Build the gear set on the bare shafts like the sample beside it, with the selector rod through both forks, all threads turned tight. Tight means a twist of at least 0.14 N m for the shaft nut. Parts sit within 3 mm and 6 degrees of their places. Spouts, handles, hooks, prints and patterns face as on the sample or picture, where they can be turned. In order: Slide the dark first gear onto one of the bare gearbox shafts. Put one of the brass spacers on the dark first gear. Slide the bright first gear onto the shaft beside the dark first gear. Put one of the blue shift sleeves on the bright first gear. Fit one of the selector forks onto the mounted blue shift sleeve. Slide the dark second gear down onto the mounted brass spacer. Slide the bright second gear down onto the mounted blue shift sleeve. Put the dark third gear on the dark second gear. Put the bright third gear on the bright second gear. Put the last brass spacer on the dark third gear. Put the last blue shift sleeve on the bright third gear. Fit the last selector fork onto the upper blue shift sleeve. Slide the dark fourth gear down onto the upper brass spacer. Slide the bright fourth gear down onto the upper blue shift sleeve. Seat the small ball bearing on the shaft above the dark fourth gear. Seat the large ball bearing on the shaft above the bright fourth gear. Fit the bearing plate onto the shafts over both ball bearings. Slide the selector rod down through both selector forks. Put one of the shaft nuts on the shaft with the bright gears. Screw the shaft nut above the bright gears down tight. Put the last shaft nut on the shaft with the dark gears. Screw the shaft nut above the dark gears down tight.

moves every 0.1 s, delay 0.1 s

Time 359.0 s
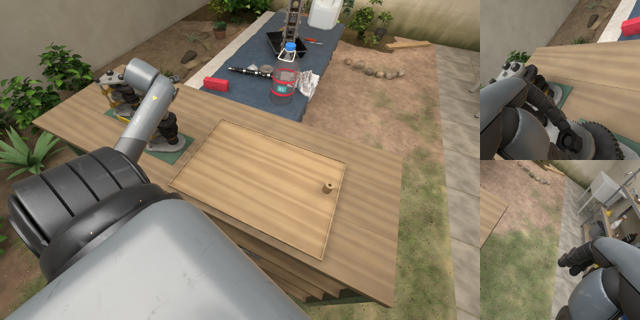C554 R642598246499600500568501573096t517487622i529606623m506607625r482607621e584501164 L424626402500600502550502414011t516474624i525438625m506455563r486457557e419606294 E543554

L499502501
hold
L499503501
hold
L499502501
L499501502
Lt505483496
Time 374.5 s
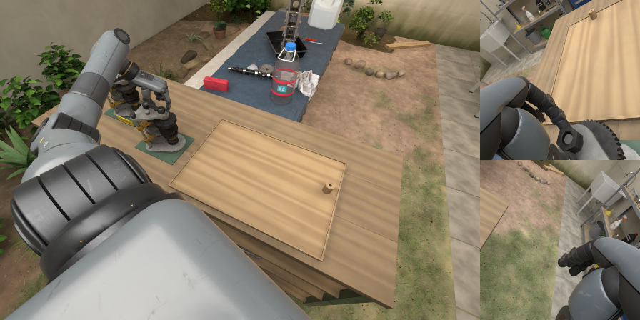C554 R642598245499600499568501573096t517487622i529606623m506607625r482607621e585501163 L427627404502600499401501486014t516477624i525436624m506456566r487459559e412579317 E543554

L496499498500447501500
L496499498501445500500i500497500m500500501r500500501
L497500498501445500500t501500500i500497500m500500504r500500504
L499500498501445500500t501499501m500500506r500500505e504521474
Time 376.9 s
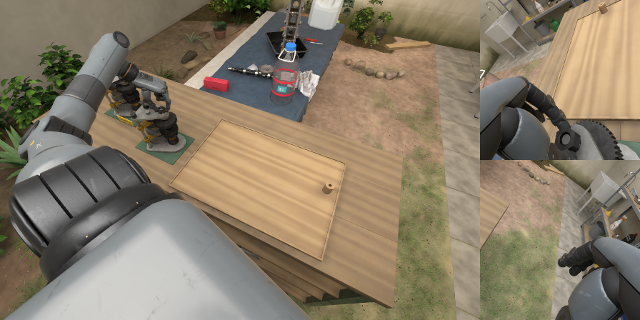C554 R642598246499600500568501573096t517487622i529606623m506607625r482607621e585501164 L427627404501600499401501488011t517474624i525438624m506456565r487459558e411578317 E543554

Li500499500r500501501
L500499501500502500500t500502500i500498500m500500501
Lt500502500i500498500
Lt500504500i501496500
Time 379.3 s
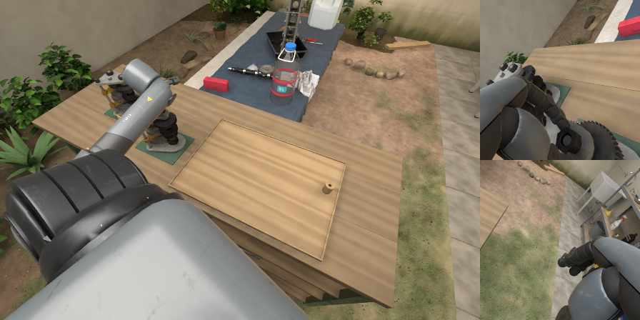C554 R642598246499600500568501573096t517487622i529606623m506607625r482607621e585501163 L424627402500600502547502412015t517478624i525436625m506456575r487460567e409597293 E543554

L500500502500544500500t501486497i500508497m500500497r500500497
L500500503500552499500t501481496i499514495
L500500503500553499500t501483496m500500497r500500497
L500500504500552499500i499514495m500500497r500500497
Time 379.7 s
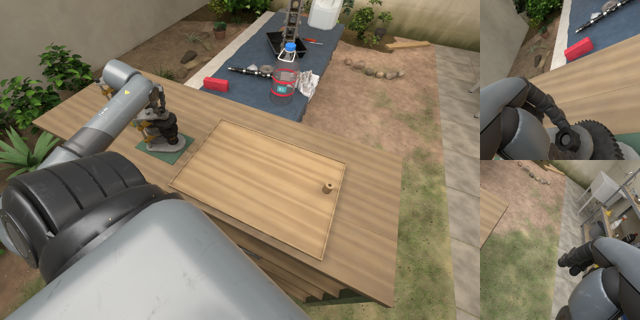C554 R642598246499600500568501573096t517487622i529606623m506607625r482607621e585501164 L425627403500600501490501401012t517475623i525437624m506456572r487460564e402589291 E543554

L501500504500552499500m500500497r500500497e502483528
L502499503500553499500m500500497r500500497e512489538
L503499502500554499500m500500497r500500497
L503499502500550499500
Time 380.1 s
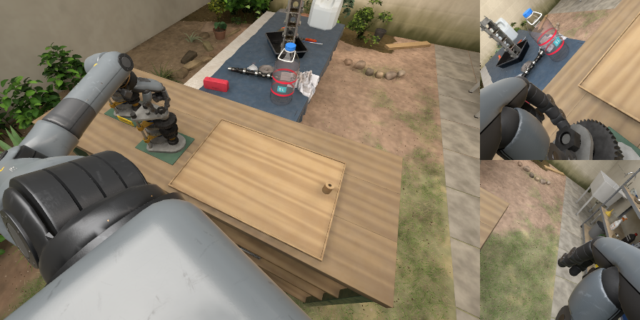C554 R642598246499600500568501573096t517487622i529606623m506607625r482607621e585501164 L426627404501600500422501437011t516474623i525437624m506456569r487460561e402581302 E543554

L503498501500540499500m500500497r500499497
L502498501500527499500t501493499i499507498m500500499r500500499
L501498501500516500500t499500500i500501500m500500501r500500501
L501499501500504500500t500501500i500499500m500500502
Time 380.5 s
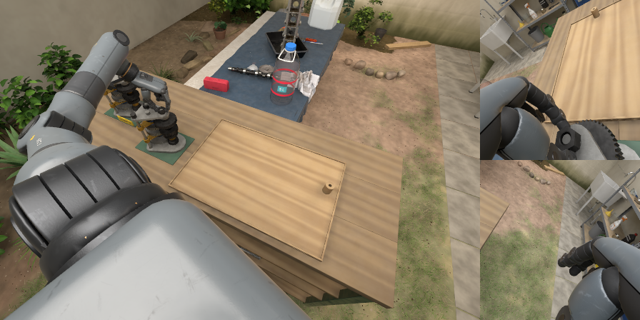C554 R642598246499600500568501573096t517487622i529606623m506607625r482607621e585501163 L427627404502600500400502495011t517474624i525437624m506456566r487459558e412576319 E543554

L500499500500492500500t499501500i500498500
L498500500499476501500t500501500i500498500r500500501
L497501500499458501500t500502500i500497500
L497500499501450500500i500497500m500500501r500500501
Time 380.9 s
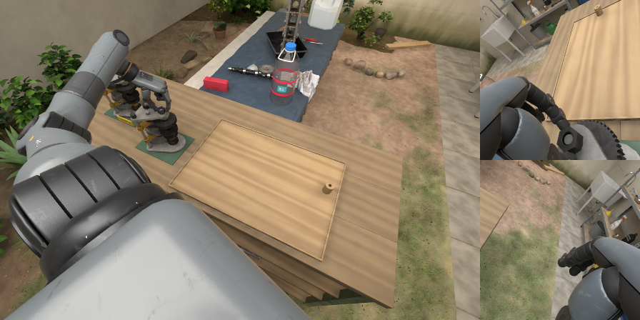C554 R642598245499600499568501573096t517487622i529606623m506607625r482607621e585501163 L427627404501600499402501479014t516476624i525435624m506456568r487459559e409577314 E543554

L496498498501449500500i500496500m500500504r500500504
L497499498501450500500m500500505r500500505
L498500498501452500500m500500505r500500505
L499501498501453500500t501500500
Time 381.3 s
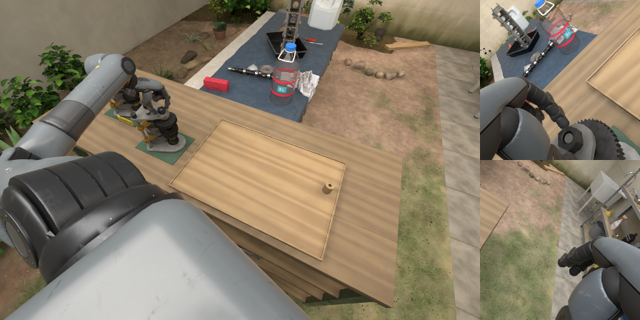C554 R642598246499600500568501573096t517487622i529606623m506607625r482607621e585501164 L425627404501600500445501417018t516478624i526431625m506456571r487460563e400581296 E543554

L500501498500450501500m500500502r500500502
L500501498500448501500t501496500i500501500
L500500498501456501500t500494500i499507500m500500501
L500500498501466501500t500498500i500504500
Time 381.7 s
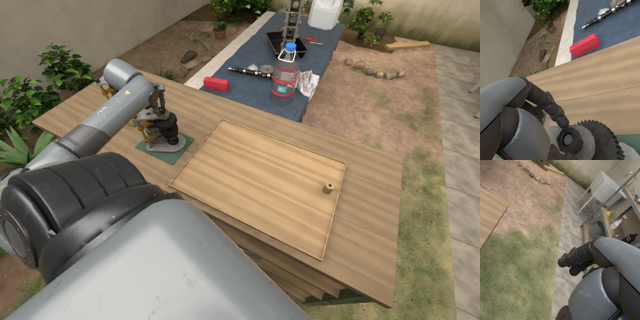C554 R642598246499600500568501573096t517487622i529606623m506607625r482607621e585501163 L425627402500600501516501401018t517478624i526430625m506456574r487460566e402588291 E543554

L501500500500479501500t501500499i500504500
L501501501499490501500t502498499i500502500
L500501501499503500500t502493499i500503499m500500499
L500501501500516500500t501487498i499508498m500500497r500500497
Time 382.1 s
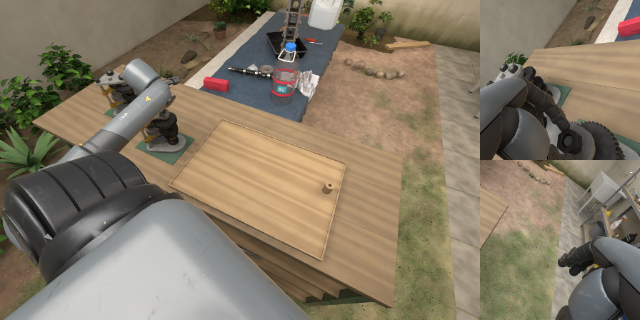C554 R642598246499600500568501573096t517487622i529606623m506607625r482607621e585501163 L425627402499600502549502413015t516478623i525436625m506456575r487460567e406593294 E543554

L499501502500533500500t502482496i499513496
L499500503499547500500t502482496i499513496m500500497r500500497
L500500503500551500500m500500497r500500497
L500501504500550499500i499513495m500500497r500500497
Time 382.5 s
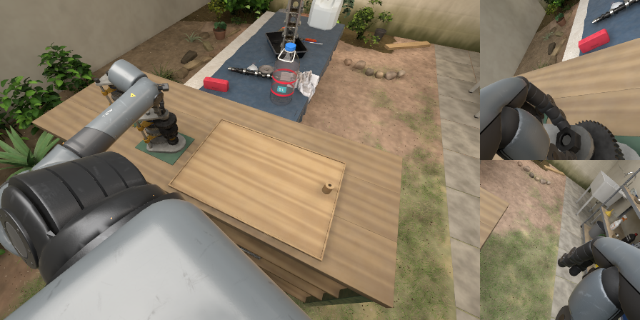C554 R642598246499600500568501573096t517487622i529606623m506607625r482607621e585501164 L425627403500600501505501400011t516474623i525437624m506456572r487460564e401587291 E543554

L500501503500548499500m500500497r500500497
L501500503500548499500m500500497r500500497
L502501503500549499500
L503501503500553499500m500500497r500499497
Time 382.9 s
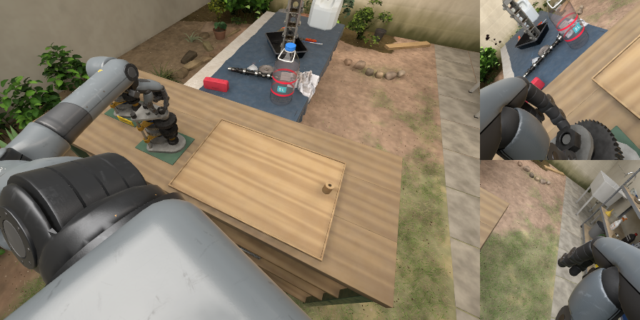C554 R642598246499600500568501573096t517487622i529606623m506607625r482607621e585501164 L426627404501600500437501422011t516474623i525437624m506456568r487459560e399578298 E543554

L503500502500551499500
L503500501500541499500
L502499501500529499500t501491498i499508498
L501499501500517500500t500499500i500501500m500500501r500501501
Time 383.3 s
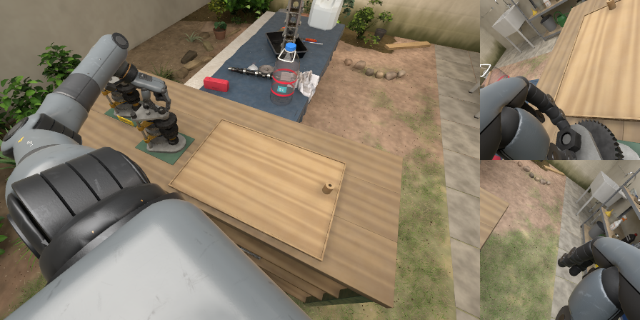C554 R642598246499600500568501573096t517487622i529606623m506607625r482607621e585501163 L427627404501600500402501483011t516474623i525437624m506456565r487459557e408575315 E543554

L501500501500505500500t500501500i500499500
L500500500500493500500t500502500i500499500
L499501500499478500500t499502500i500498500
L497501500499460501500t500502500i500497500
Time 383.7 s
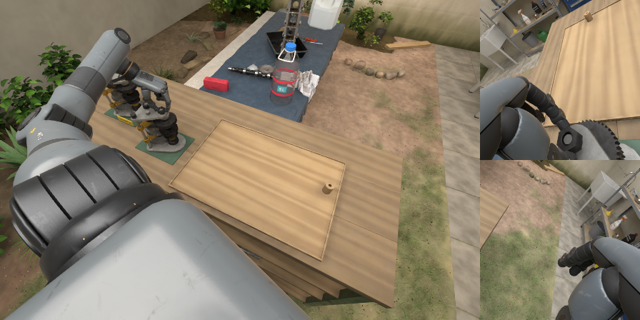C554 R642598246499600500568501573096t517487622i529606623m506607625r482607621e585501163 L427627404501600500400501492014t516476624i525436624m506456566r487459558e410574318 E543554

L496500499500450501500t500502500
L496498498501449500500i500498500m500500502r500500502
L497499498502450500500i500498500m500500504r500500504e486511462
L498500498501452500500i500498500m500500505r500500505e495518469
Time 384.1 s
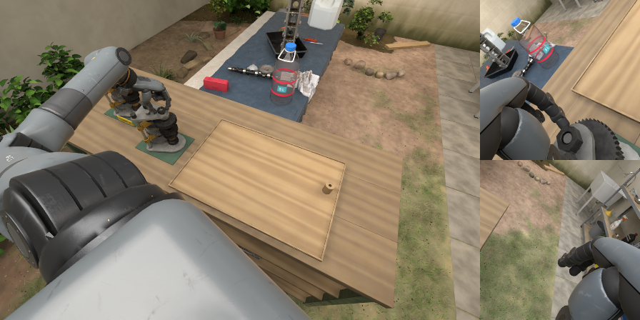C554 R642598246499600500568501573096t517487622i529606623m506607625r482607621e585501164 L426627404500600500435500424017t516478624i525432625m506456567r487460559e399578297 E543554

L499500499501452500500t501500500i500498500m500500505r500500505
L500500499501449501500m500500504r500500504
L500501497501448501500t501497500i500501500m500500504r500500504
L500500498501455501500t500494500i500503500r500500502
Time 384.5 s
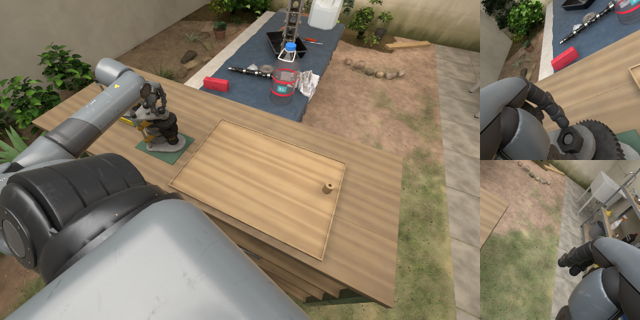C554 R642598246499600499568501573096t517487622i529606623m506607625r482607621e585501163 L425627403501600501495501400018t517478624i526430625m506456573r487460565e399584291 E543554

L500500499500465501500
L501500499500478501500t501500500i500503501
L501501500500489501500i500504501
L500501501499495501500i500505500
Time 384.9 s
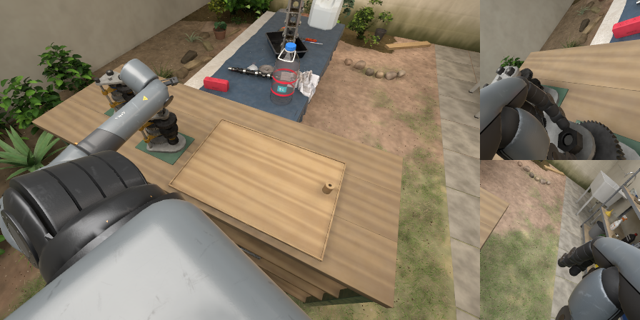C554 R642598246499600500568501573096t517487622i529606623m506607625r482607621e585501164 L424626402500600502547502412015t515477624i525433625m506456575r487460567e405592294 E543554

Lt501495499i500502499
Lt501490498i500505498m500500498r500500499
L500500500500500500500t501484497i499510496m500500497r500500497
L500500500500501500500t501482496i499513495
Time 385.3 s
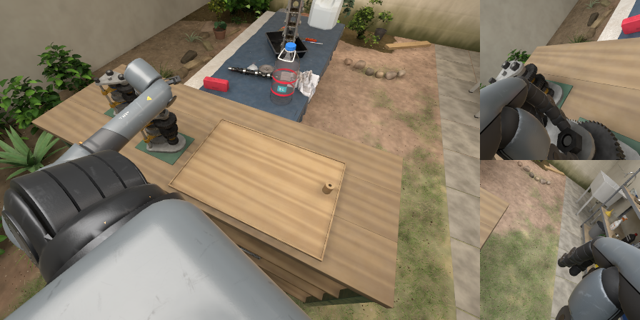C554 R642598246499600500568501573096t517487622i529606623m506607625r482607621e585501163 L424627402499600501551502414013t517477624i525437625m506456575r487460566e406592295 E543554

L499500501500507500500m500500497r500500497
L499500502500516499500i499513496m500500497r500500497
L499500502500531499500t504483496m500500497r500500497
L499499503500546500500m500500497r500500497
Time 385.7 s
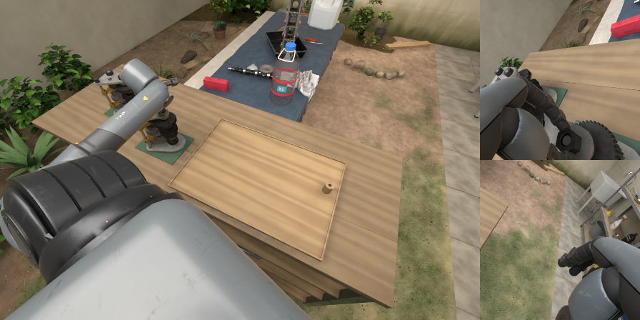C554 R642598246499600500568501573096t517487622i529606623m506607625r482607621e585501163 L425627402500600501540501408011t515475623i525438624m506456571r487460563e404591293 E543554

L499500503500551500500m500500497r500500497
L500500503500549499500
L500500503500548499500t503484496i499514495m500500497r500499498
L501500503500548499500
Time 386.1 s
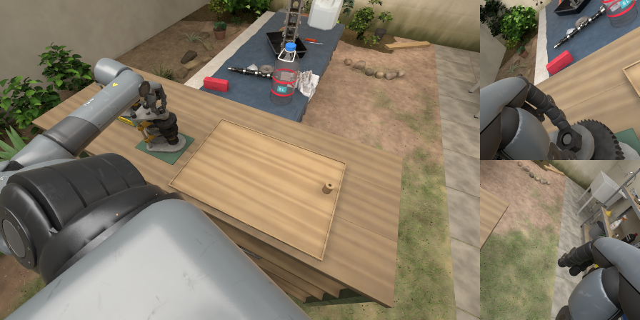C554 R642598246499600500568501573096t517487622i529606623m506607625r482607621e585501164 L425627403500600500470501405011t516474624i525437625m506456567r487460559e398581292 E543554

L502500502500549499500
L503500502500552499500m500499498r500499499
L503500501500550499500
L503499500500541499500
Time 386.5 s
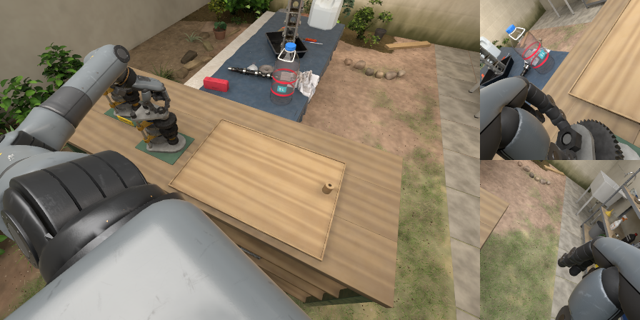C554 R642598246499600500568501573096t517487622i529606623m506607625r482607621e585501164 L426627404501600500408501460011t517474624i525437625m506455564r487458557e405575311 E543554

L502499500500530499500t501491498i499509497
L501499500500519500500t500498500i500502500m500500501
L500499500500506500500t500501500i500499500
L499500500500494500500t500501500i500499500
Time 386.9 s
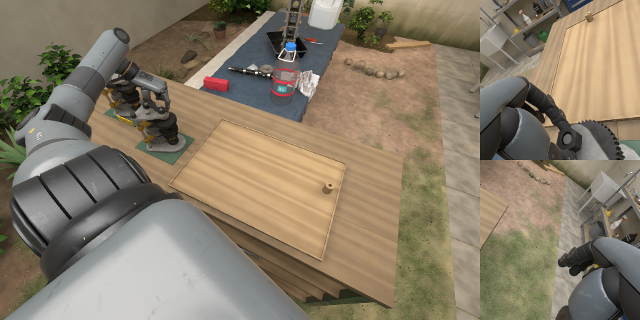C554 R642598246499600500568501573096t517487622i529606623m506607625r482607621e585501163 L427627404502600500400502497013t517475624i525436625m506455564r487458557e411573319 E543554

L498501500500479501500t500502500i500498500
L497501500500462501500t500502500i500498500
L496500499500451500500t500504500i500496500
L496499498500449500500t500502500
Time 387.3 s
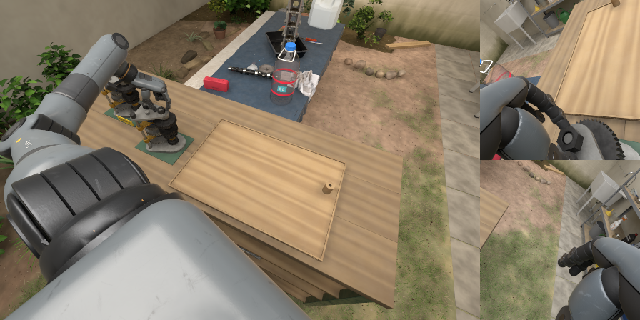C554 R642598245499600499568501573096t517487622i529606623m506607625r482607621e585501163 L426627404501600500406501465015t517477624i525434625m506455565r487458557e405575310 E543554

L497499498501449500500e484507461
L499500498501451500500i500499500m500501501r500501502e493515468
L500500499501452500500i500499500m500501505r500501505
L500500499501450500500i500499500m500500506r500502506
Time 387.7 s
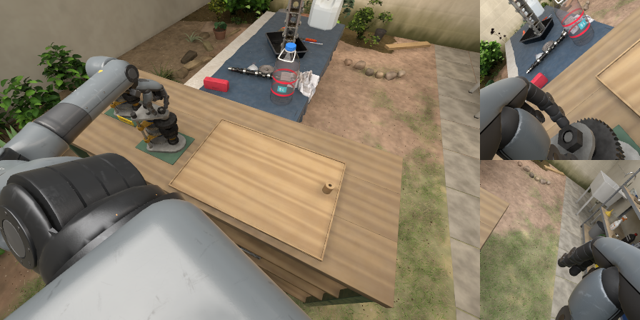C554 R642598246499600500568501573096t517487622i529606623m506607625r482607621e585501164 L425627403501600500465501406019t516479624i526431625m506456565r487458558e398581292 E543554

L499500498501449501500t500497500i500502500m500500509r500501508
L499500498500455501500t500494500i499505500
L500500498500465501500t500494500r500500503
L501501499500476501500t501499500i500506500
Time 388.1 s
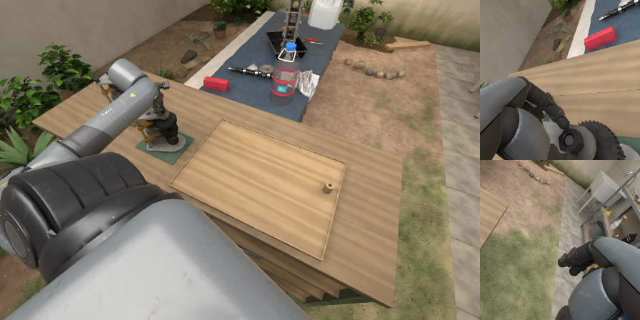C554 R642598246499600500568501573096t517487622i529606623m506607625r482607621e585501164 L424626402501600501528501404016t516477624i525432625m506456574r487460566e402588292 E543554

L501501500500487501500t502496499i500502499
L501501501500499501500t503491498i500506498m500500498r500500498
L501501502499511500500t502484496i499510496m500500497r500500497
L501501503499528500500t503482496i499512496
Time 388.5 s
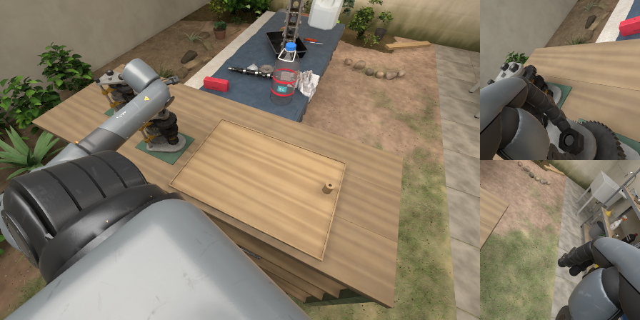C554 R642598246499600500568501573096t517487622i529606623m506607625r482607621e585501164 L424626402500600502548502412013t515476624i525437624m506456575r487460566e404591294 E543554

L501501504500545500500i499512496m500500497r500500497
L502500503500551499500i499513496m500500497r500500497
L503500503500550499500m500500497
L504500502500547500500i499514495m500500497r500500497
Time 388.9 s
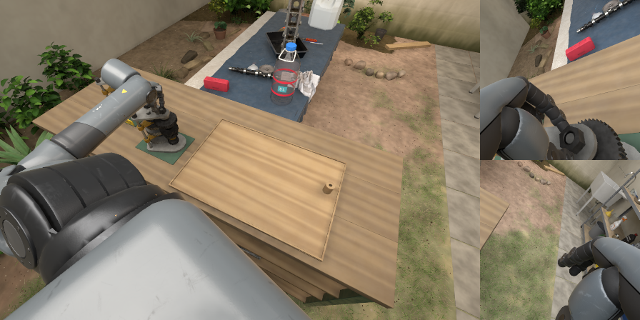C554 R642597246500600500568501573096t517487622i529606623m506607625r482607621e585501164 L425627403500600501491501400006t514470623i525438624m506456571r487460562e399583291 E543554

L504500501499547500500
L504501500499548500500i499514495m500500497r500499497
L505501499499551499500
L505500498499552499500m500500497r500499498
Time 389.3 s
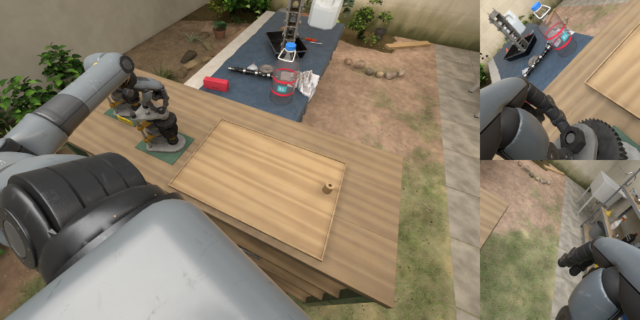C554 R642598245499600500568501573096t517487622i529606623m506607625r482607621e585501163 L426627404501600501421501439006t514470623i525439624m506456567r487459559e402575305 E543554

L504500497499544499500
L503499496499533500500t503492498i499509497r500499499
R500500499 L500499496499521500500t501497499i500502499m500500501r500500501
R500500499 Lt500501500i500499500
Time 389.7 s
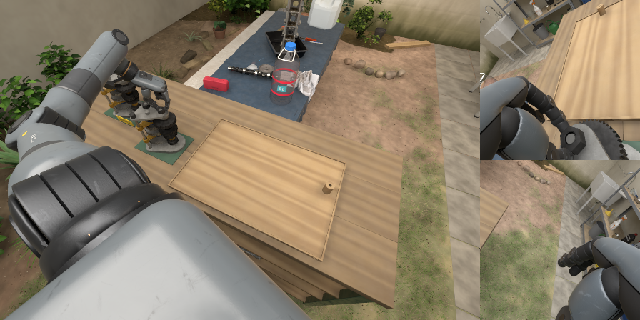C554 R642598245499600499568501573096t517487622i529606623m506607625r482607621e585501163 L427627404502600500400502493007t514471623i525439624m506456565r487458557e411573319 E543554

L498500497500495501500i500499500
L498501497500483501500t500502500i500499500
L496501498499465501500t501502500i500498500
L495500499499451501500t502505500i501495500m500500502r500501502
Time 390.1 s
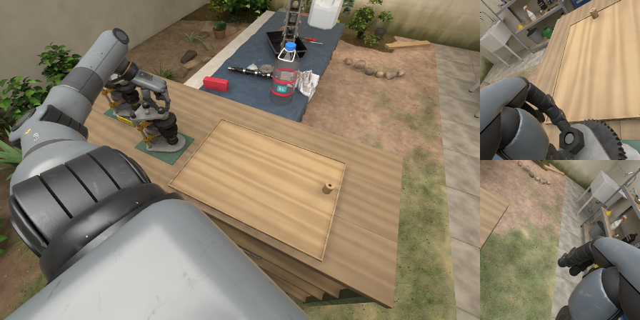C554 R642598246499600499568501573096t517487622i529606623m506607625r482607621e585501163 L427627404502600501401502486010t513473623i525436624m506456566r487459558e408574316 E543554

R500500498 L496499498500448501500t504505500i501494500m500501505r500501505
L497499498501448500500i501494500m500500506r500501506e481505458
L498500498501450500500m500500506r500500505e492515466
L499500498501451500500i500499500m500500504r500500503
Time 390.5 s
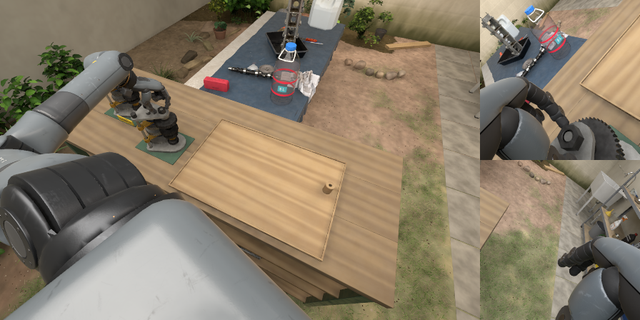C554 R642598246499600500568501573096t517487622i529606623m506607625r482607621e585501164 L425627404501600500437500422018t516478623i526430624m506456570r487460563e398576298 E543554

L500499499501451500500t500500501r500500502
L500499498501449501500m500500501
L500499498501453501500t500495500i499504500m500500501r500500501
L500499498502462501500t500495500i499509500
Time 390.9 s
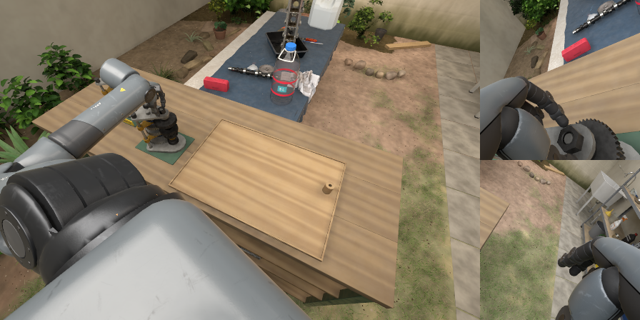C554 R642598246499600500568501573096t517487622i529606623m506607625r482607621e585501163 L425627402500600500508500400019t517479624i526429625m506456574r487460566e399584291 E543554

L500499499501472501500t500495500i499509500
L500499500501484500500t501501500i500504500
L500500501501496500500t501497500
L501500501500508500500t502490498i499505498m500500498r500500499
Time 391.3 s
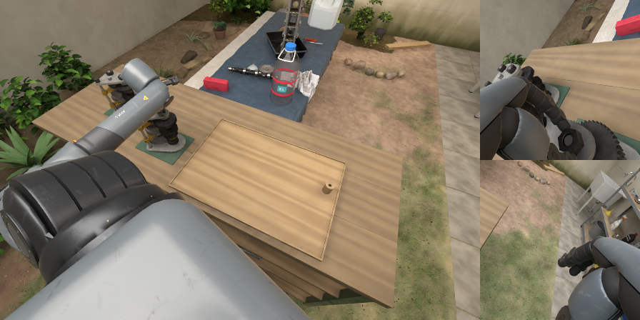C554 R642598246499600500568501573096t517487622i529606623m506607625r482607621e585501163 L424627402500600501548501412013t515476624i525436625m506456575r487460566e404590294 E543554

L501500502500524500500t502485496i499511496m500500497r500500497
L501500503500541500500t503484495i499513495
L501499503500550499500t503484496i499514495m500500497r500500497
L501499503500549499500t503486497m500500497r500500497
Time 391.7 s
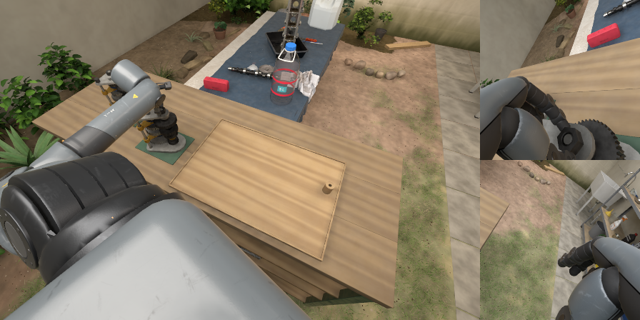C554 R642598246499600500568501573096t517487622i529606623m506607625r482607621e585501164 L425627403500600501514501401009t515473623i525437624m506456572r487460564e400586291 E543554

L502499502500547500500m500500497r500500497
L504499501500546500500i499514495m500500497r500500497
L505499500500546499500
L505500499499549499500m500500497r500499497
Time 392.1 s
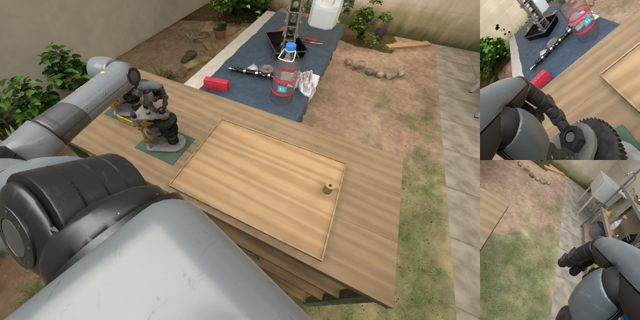C554 R642598245499600499568501573096t517487622i529606623m506607625r482607621e585501163 L425627404500600501444501417006t515470623i525438624m506456569r487460561e397576296 E543554

L505500498499552499500
L505499498500547499500t504489497m500500497r500499498
L503498497500537499500t504491498i499512496r500499499
R500500499 L501498496500523500500t502496499i500505499m500499500
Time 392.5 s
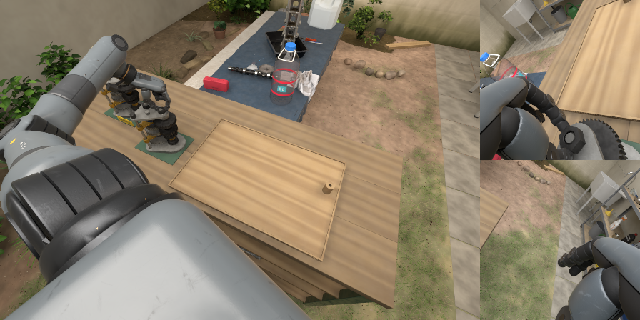C554 R642598245499600499568501573096t517487622i529606623m506607625r482607621e585501163 L427627404502600500403502475006t514470623i525439624m506456566r487459558e407574313 E543554

L500498497499512500500t500501500i500499500m500500502r500501501
L499498497499506500500i500499500r500501501
L499499497t500501500i500498500
Lt500502500i500499500
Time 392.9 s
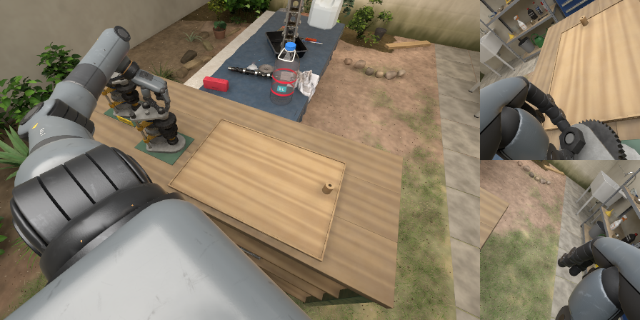C554 R642598246499600499568501573096t517487622i529606623m506607625r482607621e585501163 L427627404503600500400503500010t514472623i525435625m506456566r487459558e412572321 E543554

R500500499 L500501499t500504500i500497500
Lt501504500i500498499
Lt501502500
hold
